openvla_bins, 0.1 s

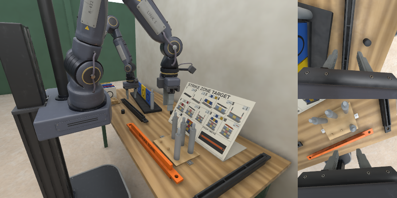R 77 24 593, 0 93 36, 20 35 -92, 46. L -136 -17 1124, 0 94 35, -88 17 -45, 50. Base. Camera 502, 0 -94 -35

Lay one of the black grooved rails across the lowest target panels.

128 128 128 128 128 128 107 128 133 129 128 128 128 116 128 128 128
